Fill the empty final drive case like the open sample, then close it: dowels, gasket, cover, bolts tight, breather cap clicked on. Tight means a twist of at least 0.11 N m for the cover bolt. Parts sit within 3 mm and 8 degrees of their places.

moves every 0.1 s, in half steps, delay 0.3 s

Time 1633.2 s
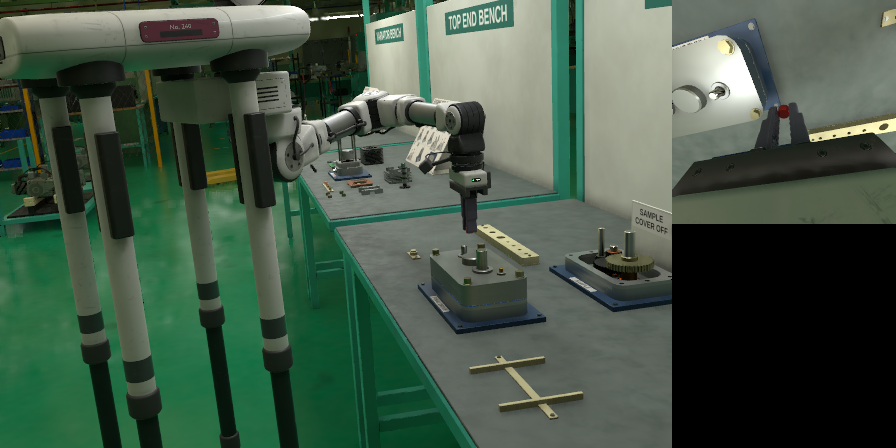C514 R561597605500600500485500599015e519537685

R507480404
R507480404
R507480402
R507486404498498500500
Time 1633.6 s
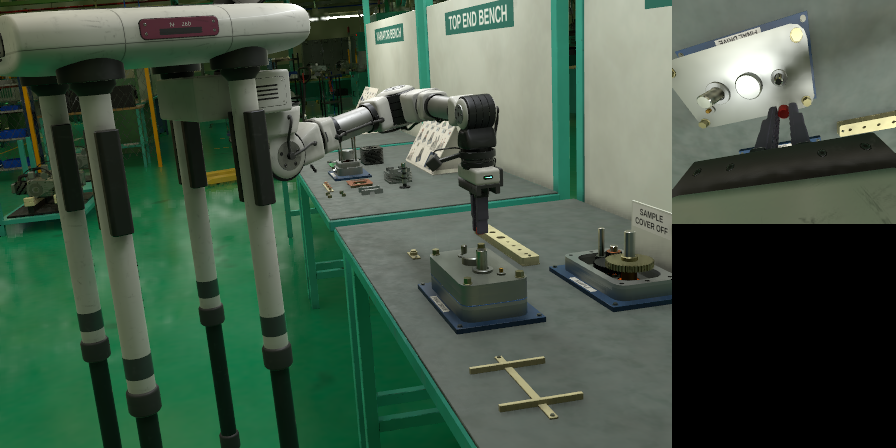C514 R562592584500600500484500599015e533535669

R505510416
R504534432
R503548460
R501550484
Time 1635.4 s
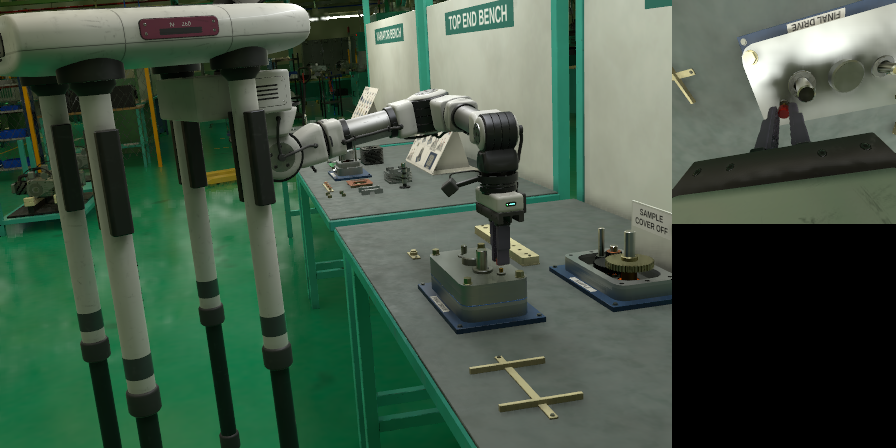C514 R565598553500600500484500599015e547537642

R500512500
R500512500
R500512500
hold
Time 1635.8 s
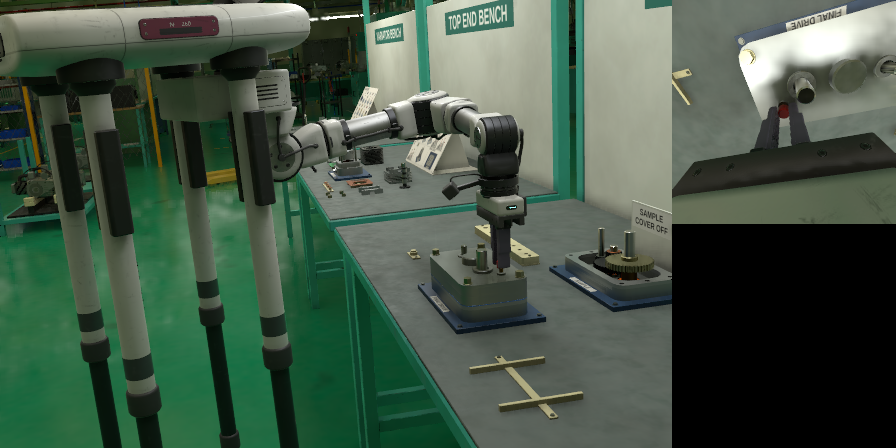C514 R565600553500600500484500599015e547538642

hold
R500504500502500500510
R500504500502500500506
R500504500500500500500
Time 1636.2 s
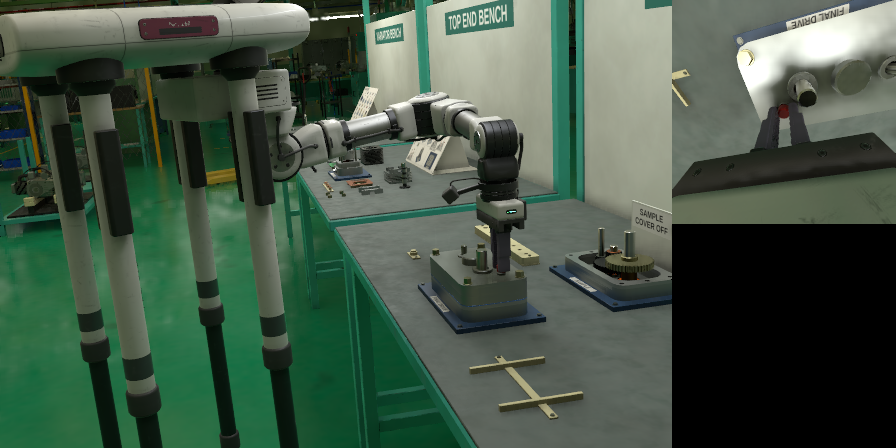C514 R565602553500600500484500599015e547539642

hold
hold
hold
R500498500
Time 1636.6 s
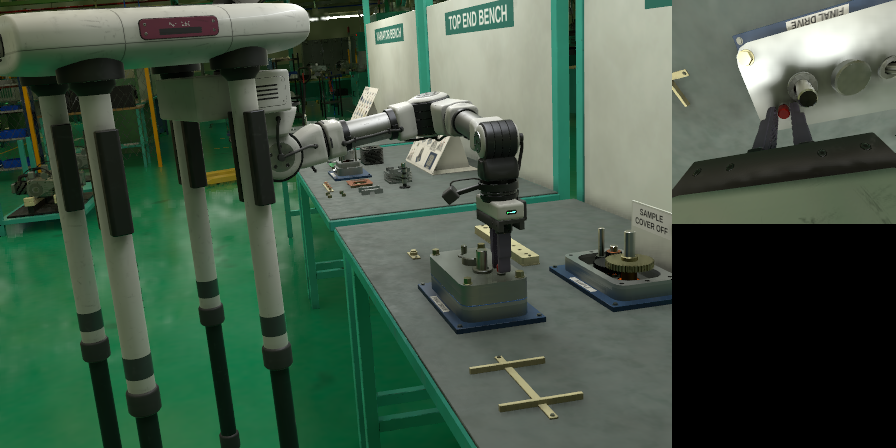C514 R565602553500600500484500599025e547539642

R500486500
R500474500500500500479
R500480500
hold
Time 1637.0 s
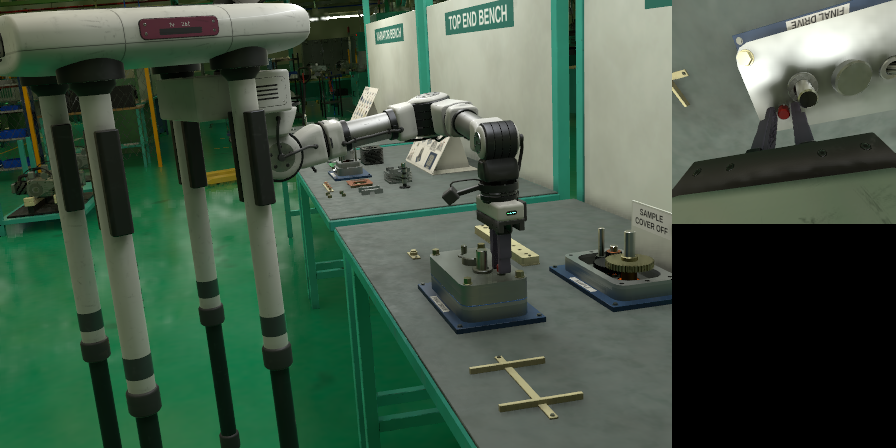C514 R565601553500600500484500599021e547538642

hold
hold
R498506500
R498514500
R500518500
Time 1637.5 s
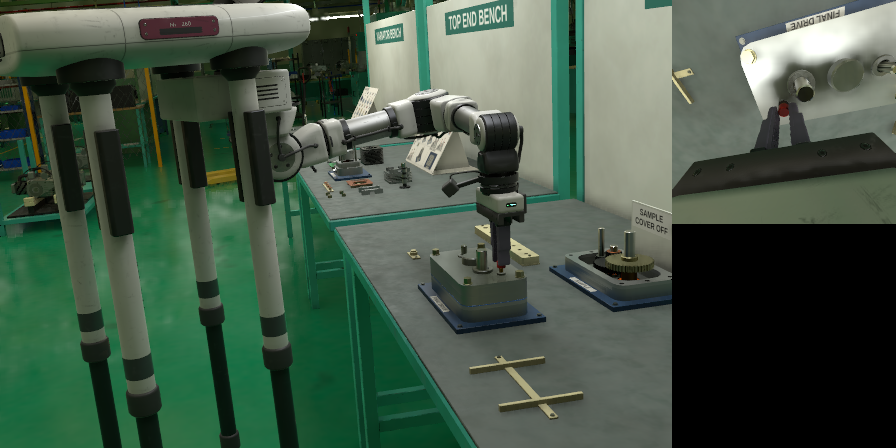C514 R565599553500600500484500599015e547537642

R500516500
R500520500
R500526502
R500526502
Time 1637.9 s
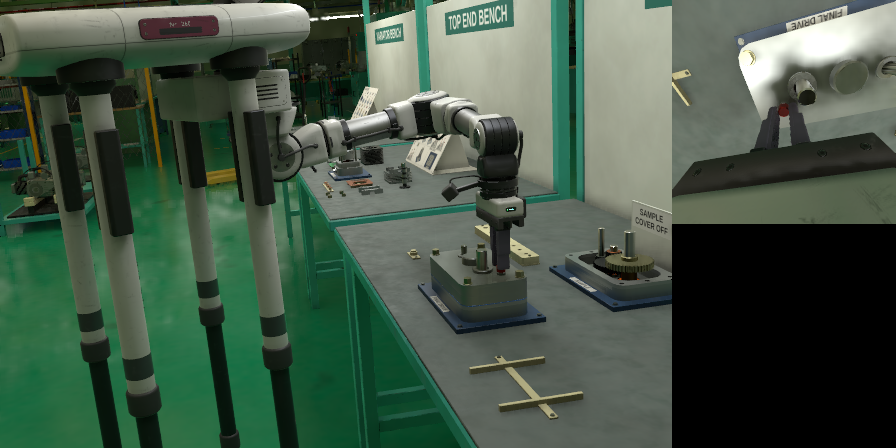C514 R565601553500600500484500599015e547538642

hold
hold
hold
R500508502502500502509
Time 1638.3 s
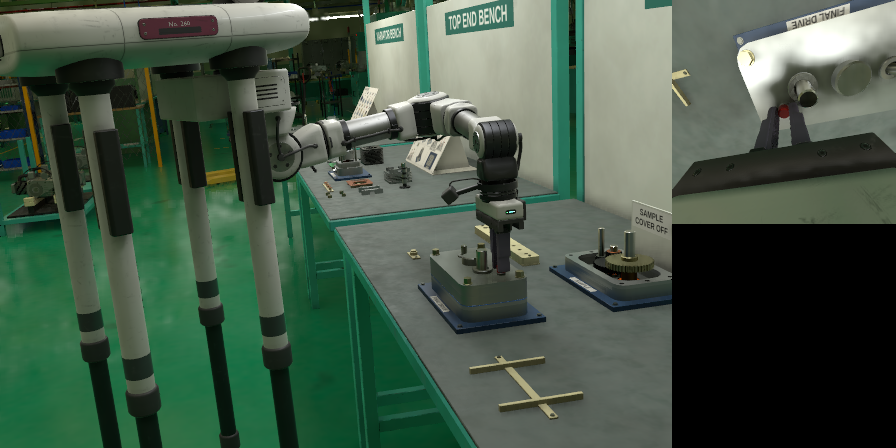C514 R565602553501600500483500599015e547539642

R500498502
R500488502
R500480502500500500510
R500478500500500500508
R500492500
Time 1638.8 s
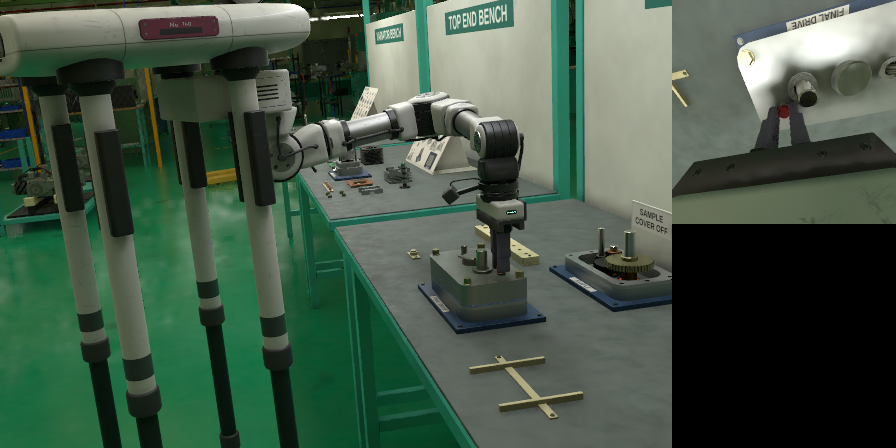C514 R565602553500600500483500599015e547538642

R500514500
R500524500
R500518500500500500497
hold
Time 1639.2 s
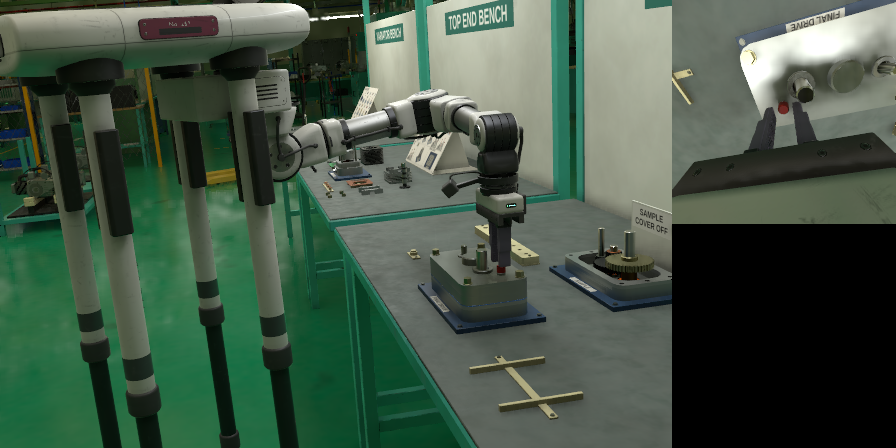C514 R565599553500600500483500599024e547537642

R500500500500500498497
R500500500
R500500500500500500497
hold
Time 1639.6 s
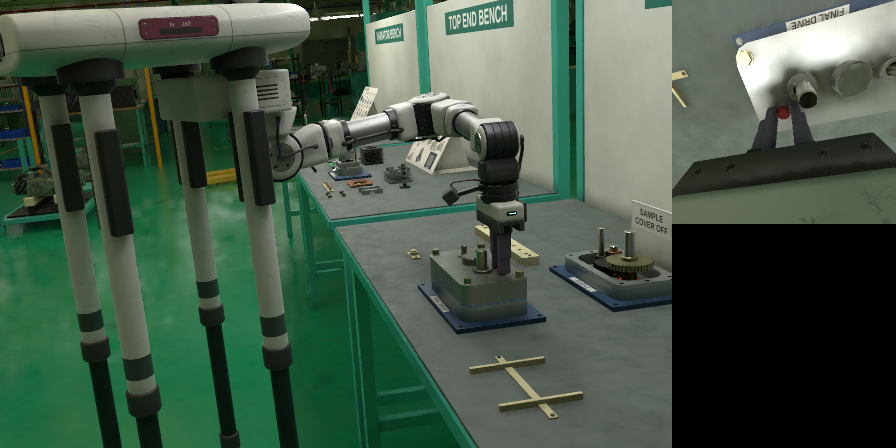C514 R565602553500600500483500599017e547539642

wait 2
R500496502
R500492502
R500490502500500500496
R500492500500500500509
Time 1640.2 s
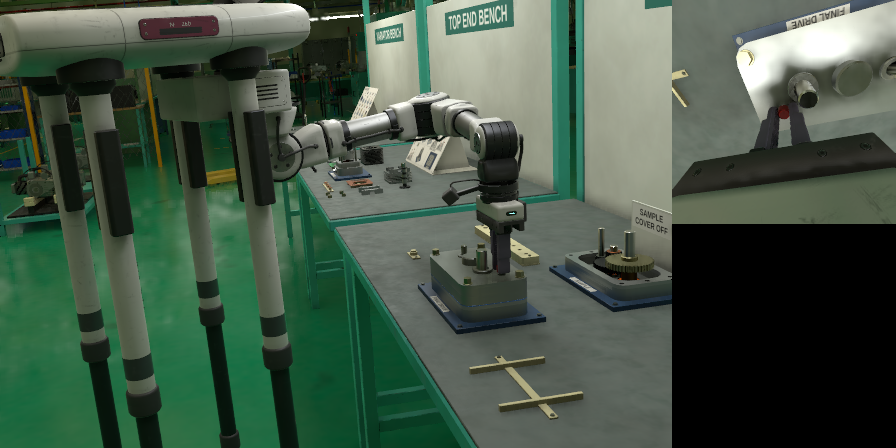C514 R565602553500600500483500599016e547539642

hold
hold
hold
hold
hold
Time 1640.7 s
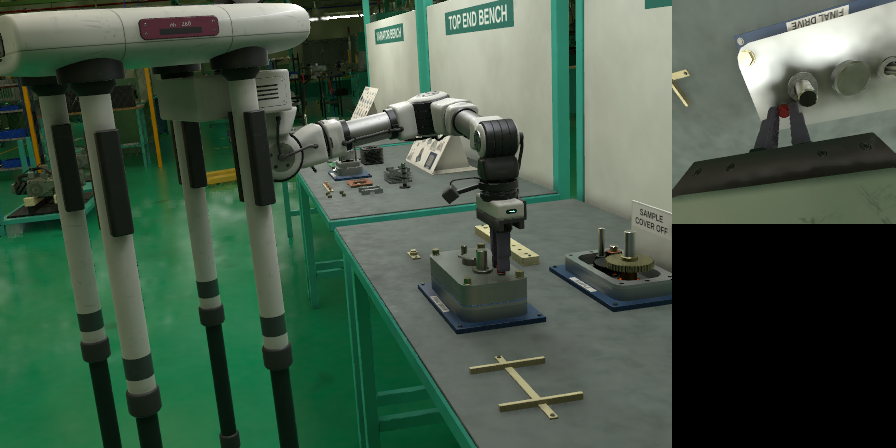C514 R565601553500600500483500599016e547538642

hold
R500500502500500500510
R500500502500500500508
R500500500
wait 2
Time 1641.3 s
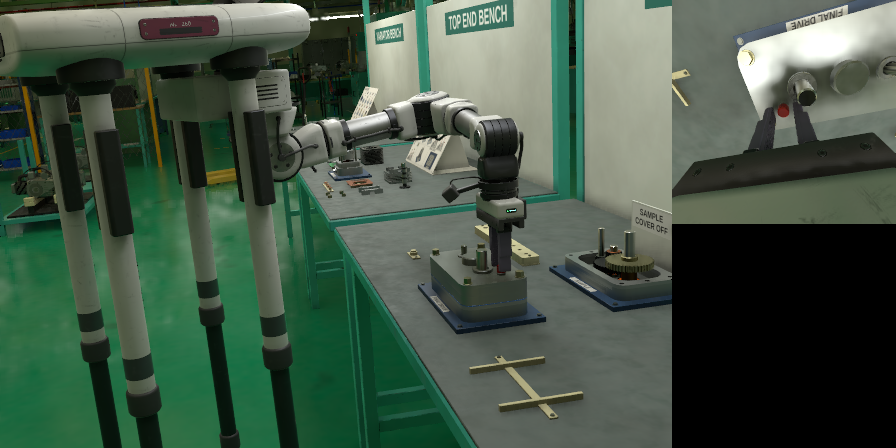C514 R565601553500600500483500599026e547538642

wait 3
R500480500
R500456500500500500515
R500436500
R500426500500500500529
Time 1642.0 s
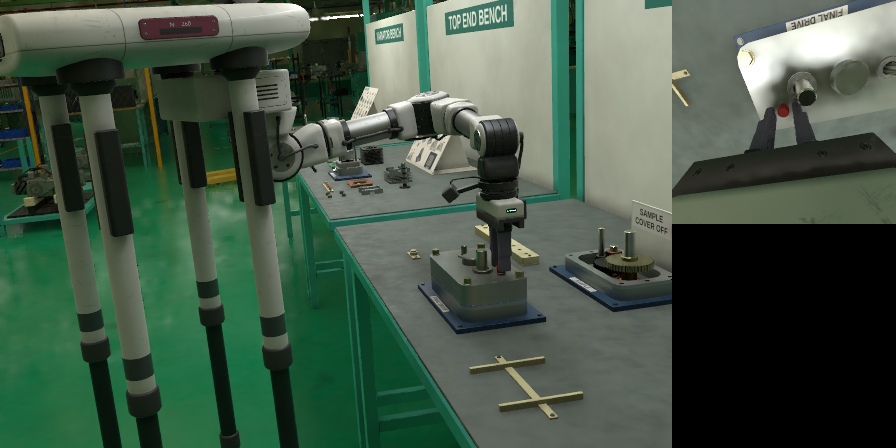C514 R565601553500600500483500599024e547537642

R500420500
R500422500500500500518
R500438500
R500456500
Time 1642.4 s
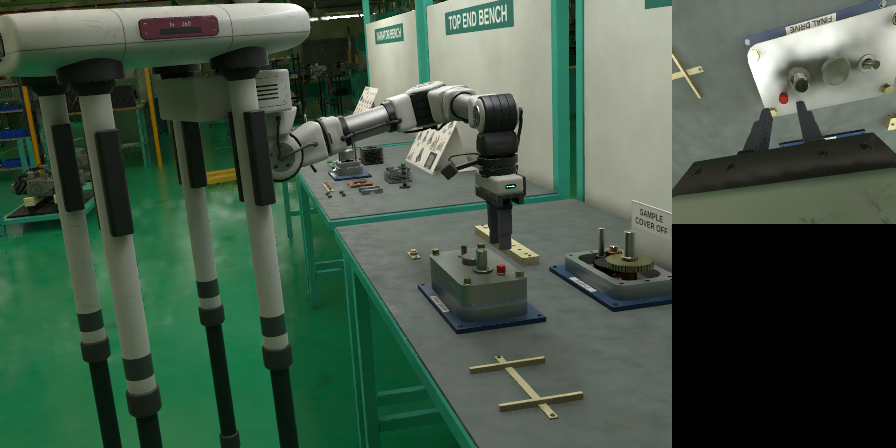C514 R565586553500600500483500599049e545530641

R500478500
hold
hold
hold
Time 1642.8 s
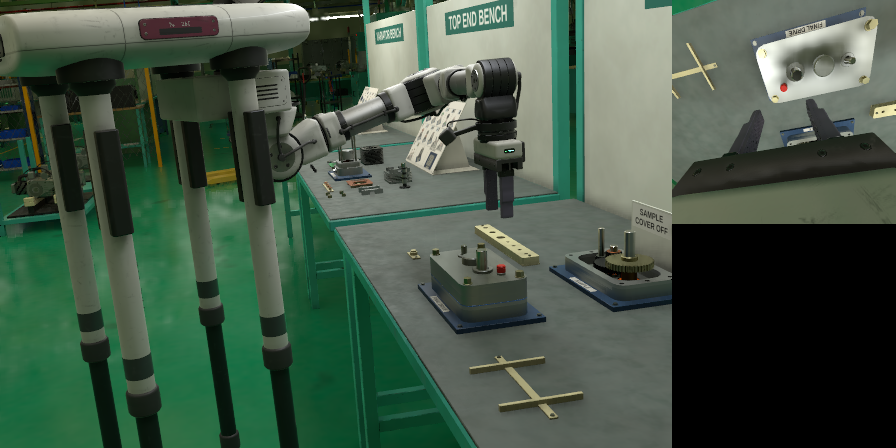C514 R565575553500600500484500599060e544525641

R500500500
hold
hold
hold
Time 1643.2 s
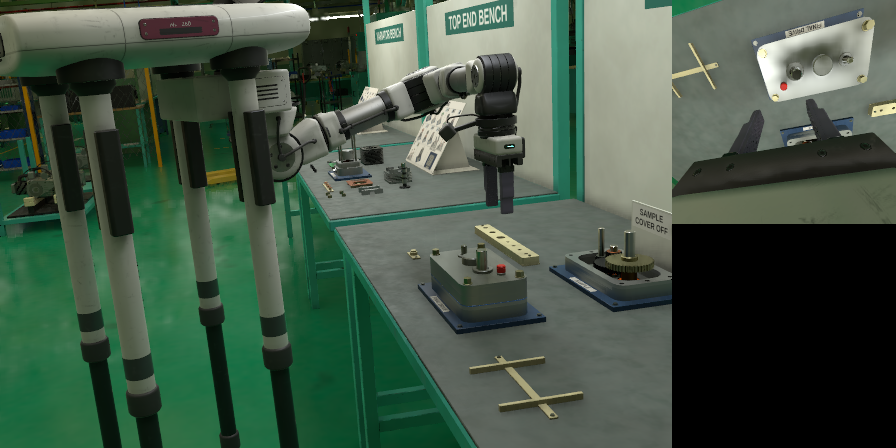C514 R565574553500600500484500599060e544525641

hold
hold
hold
hold
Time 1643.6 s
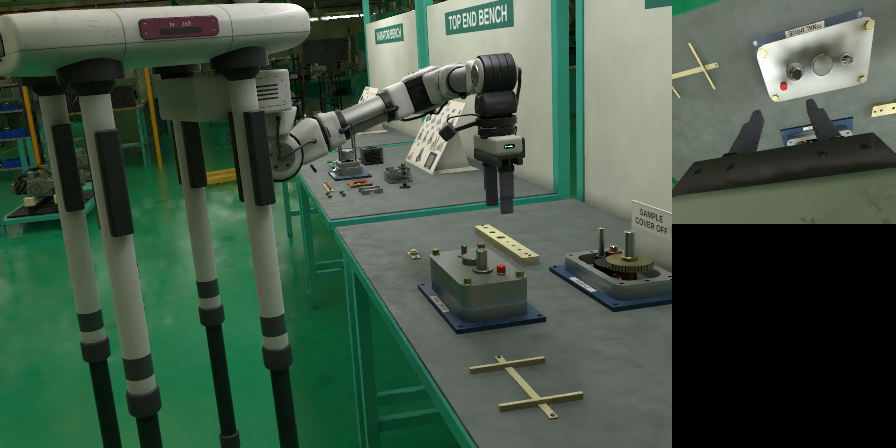C514 R565574553500600500484500599060e544525641

done
